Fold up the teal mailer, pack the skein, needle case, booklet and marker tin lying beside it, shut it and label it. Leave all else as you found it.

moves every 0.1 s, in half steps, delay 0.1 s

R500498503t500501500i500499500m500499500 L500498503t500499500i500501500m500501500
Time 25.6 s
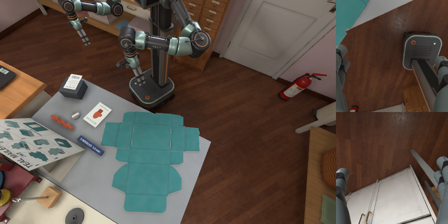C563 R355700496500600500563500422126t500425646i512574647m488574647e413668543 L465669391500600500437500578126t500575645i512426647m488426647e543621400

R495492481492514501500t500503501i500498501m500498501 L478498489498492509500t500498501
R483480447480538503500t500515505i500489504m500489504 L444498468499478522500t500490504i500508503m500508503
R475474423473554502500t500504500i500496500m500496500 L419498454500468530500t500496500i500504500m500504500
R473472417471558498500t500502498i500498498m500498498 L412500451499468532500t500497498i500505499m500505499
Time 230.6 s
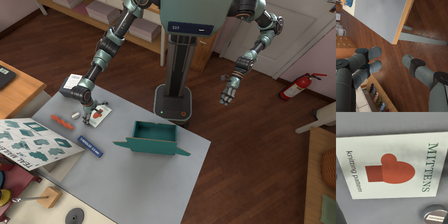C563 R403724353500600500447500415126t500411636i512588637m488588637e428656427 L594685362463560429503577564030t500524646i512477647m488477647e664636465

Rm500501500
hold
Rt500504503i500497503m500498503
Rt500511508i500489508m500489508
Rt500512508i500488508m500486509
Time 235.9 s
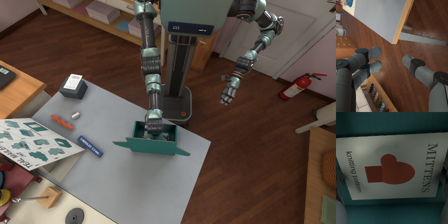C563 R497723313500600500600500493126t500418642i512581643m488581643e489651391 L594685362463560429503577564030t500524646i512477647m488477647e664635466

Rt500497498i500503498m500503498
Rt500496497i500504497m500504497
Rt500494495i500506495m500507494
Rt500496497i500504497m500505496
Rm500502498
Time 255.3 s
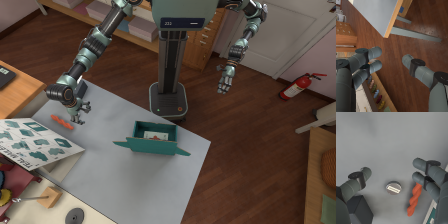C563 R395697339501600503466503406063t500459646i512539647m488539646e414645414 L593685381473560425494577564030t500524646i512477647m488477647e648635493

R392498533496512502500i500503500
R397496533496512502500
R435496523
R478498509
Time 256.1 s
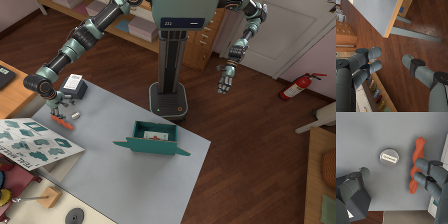C563 R372697346500600500458500409068t500457646i512542647m488541646e404636419 L593685381473560425494577564030t500524646i512477647m488477647e648636493

R494540511t500503500i500498500m500498500
R488582519t500506500i500495500m500495500
R490600520t500502500i500498500m500498500
R492588511499500502500t500499500
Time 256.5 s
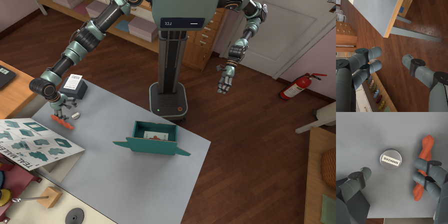C563 R371708348500600500458500409061t500461646i512539647m488539646e406639418 L593685381473560425494577564030t500524646i512477647m488477647e648636493

R498568506m500501500
R500544503m500501500
R502522501m500501500
hold
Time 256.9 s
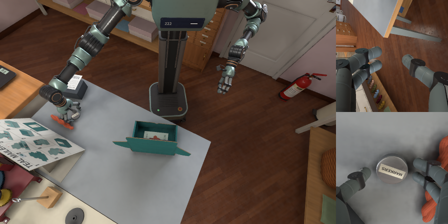C563 R370721349500600500458500409063t500459646i512539647m488539646e411642415 L593685381473560425494577564030t500524646i512477647m488477647e648636493

R500498503
hold
R500492503
R502470501
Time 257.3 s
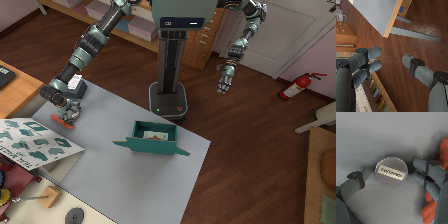C563 R370722349500600500458500409064t500459646i512539647m488539646e411643414 L593685381473560425494577564030t500524646i512477647m488477647e648635493

R503450500
R510468490
R518502483
R515528486
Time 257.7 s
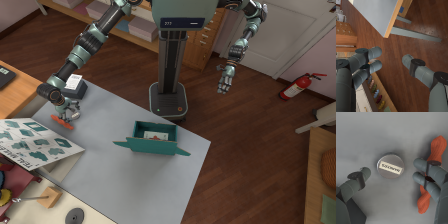C563 R371716348499600500458500409064t500459646i512539647m488540646e409642416 L593685381473560425494577564030t500524646i512477647m488477647e648635493

R508536496
R502524501
hold
hold
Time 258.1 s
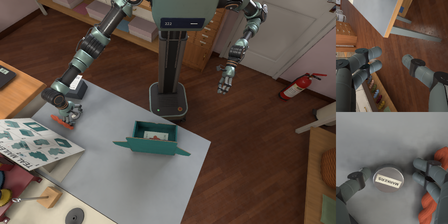C563 R373722346500600500458500409064t500459646i512539647m488540646e413643412 L593685381473560425494577564030t500524646i512477647m488477647e648636493

hold
R500470503
R496448505
R486466515
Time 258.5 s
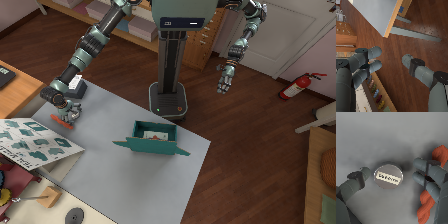C563 R373718346499600500458500409064t500459646i512539647m488540646e412643413 L593685381473560425494577564030t500524646i512477647m488477647e648636493

R483504522500500497500
R488530516
R497536508
R502522501
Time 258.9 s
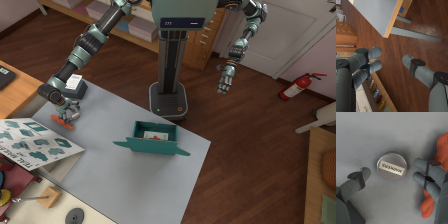C563 R370720349501600500458500409064t500459646i512539647m488540646e410642415 L593685381473560425494577564030t500524646i512477647m488477647e648635493

hold
hold
hold
hold
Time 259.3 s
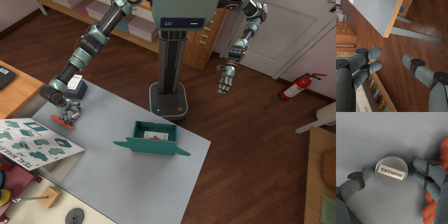C563 R370722349501600500458500409064t500459646i512539647m488540646e411642414 L593685381473560425494577564030t500524646i512477647m488477647e648635493

R503470500
R505448496
R512466491
R519506485502500501500
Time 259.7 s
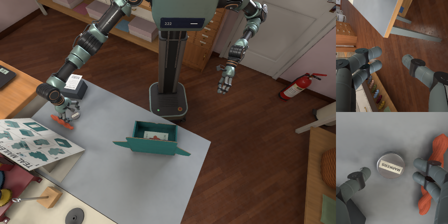C563 R370715348500600500458500409064t500459646i512539647m488540646e409641416 L593685381473560425494577564030t500524646i512477647m488477647e648635493

R515530486
R508536493
R502524501
hold
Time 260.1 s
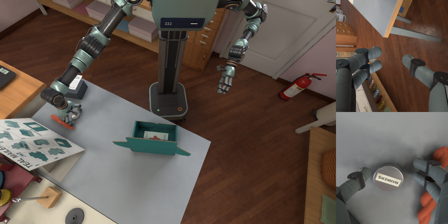C563 R373722346500600501458501409064t500459646i512539647m488540646e413642411 L593685381473560425493577564030t500524646i512477647m488477647e648636493

hold
hold
R495498506t500501500
R490498510i500499500m500499500
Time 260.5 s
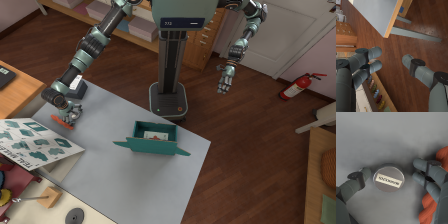C563 R373722346500600500459500409064t500459646i512539647m488540646e413643411 L593685381473560425494577564030t500524646i512477647m488477647e648635493

R486496515497500500500t500504500i500497500m500497500
R488496516t500501500i500499500m500499500
R493496512
hold
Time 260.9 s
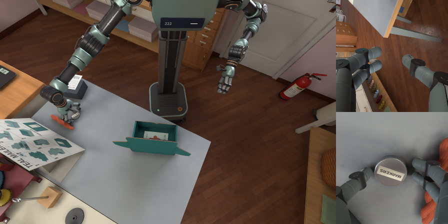C563 R370722349500600499459499409060t500461646i512538647m488538646e411643414 L593685381473560425494577564030t500524646i512477647m488477647e648635493

hold
hold
hold
Rt500504500i500496500m500496500
Rt500512500i500488500m500488500
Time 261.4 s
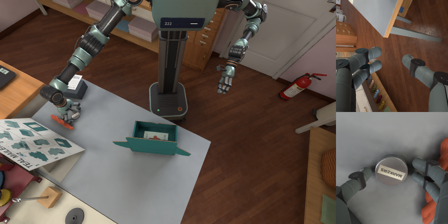C563 R370722349500600499459499409061t500461646i512538647m488538646e411643414 L593685381473560425494577564030t500524646i512477647m488477647e648636493

Rt500512500i500488500m500488500
Rt500512500i500488500m500488500
Rt500501500i500499500m500499500
Rt500506498i500497499m500497499
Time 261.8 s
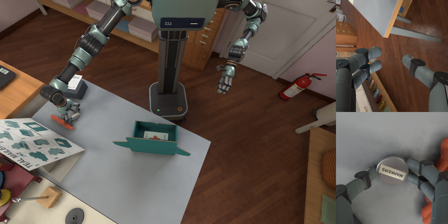C563 R370722349500600499459499409042t500470646i512529647m488529647e411643414 L593685381473560425494577564030t500524646i512477647m488477647e648636493

Rt500512496i500493497m500493497
Rt500514495i500490497m500490497
R499494502t500513496
R499474502t500513497i500489498m500488498
R500450503t500513497
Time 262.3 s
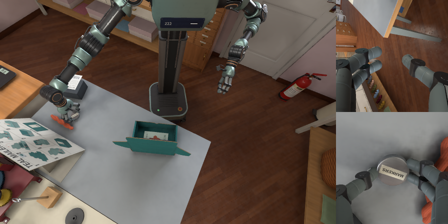C563 R370721349500600499459499409041t500471645i512529647m488530646e411643414 L593685381473560425494577564030t500524646i512477647m488477647e648636493

R500426503
R500408503
R502400501
R502404501
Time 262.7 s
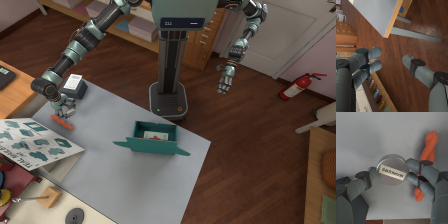C563 R370705349499600499459499409041t500471645i512528647m488529647e405639420 L593685381473560425494577564030t500524646i512477647m488477647e648636493

R502438501
R502478504
hold
hold
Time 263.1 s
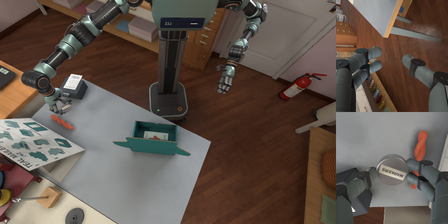C563 R370695349500600499459499409041t500471645i512528647m488529647e401634423 L593685381473560425493577564030t500524646i512477647m488477647e648636493

R547498491504478498500
R596498480508456496500
R623498473508444496500
R622496475505444496500
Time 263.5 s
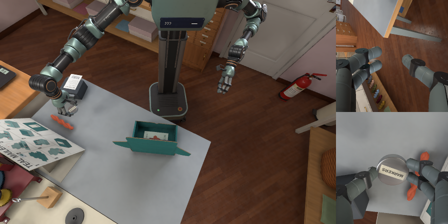C563 R382695346501600503478503403041t500471645i512528647m488529647e404638421 L593685381473560425494577564030t500524646i512477647m488477647e648636493

R621496476504446495500
R618498477504446495500
R618498477502446494500
R618498477499448494500
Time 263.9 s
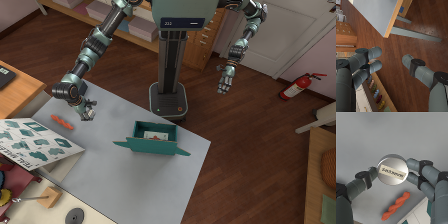C563 R408695341502600507518506402041t500471645i512528647m488529647e414647416 L593685381473560425494577564030t500524646i512477647m488477647e648636493

R621498476496448495500
R618498477494448495500
R619498480489448494500
R617498481486450495500
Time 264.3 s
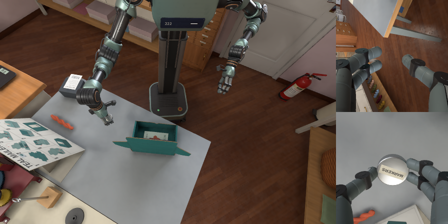C563 R433695335503600504554502416041t500471645i512528647m488529647e429655410 L593685381473560425494577564030t500524646i512477647m488477647e648636493

R616498483488452496500
R617498481491452498500
R619498482493450502500
R618498484494452508500
